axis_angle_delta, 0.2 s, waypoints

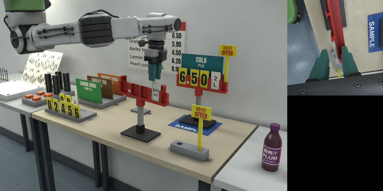R 698 -320 1115, 0 6 -100, 100 8 0, 28. Base. Camera -177 -1060 1389, 70 65 -30, 67 -74 -2

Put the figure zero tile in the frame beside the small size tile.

position: 0.5 2.4 3.7; rotation: 0.36 0.86 0.37 0.1
base: 0.0 0.0 0.0
